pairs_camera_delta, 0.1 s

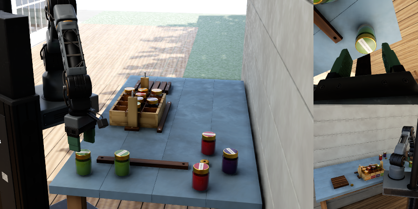R -238 122 1360, -1 94 35, -47 31 -83, 63. Base. Camera 1492, 1 -94 -34

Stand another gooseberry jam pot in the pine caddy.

position x=+0 y=+6 z=+2 rotation rx=-0.1 ry=+0.0 rz=+0.0 | base forward=+0 left=+0 turn_left=+0.0
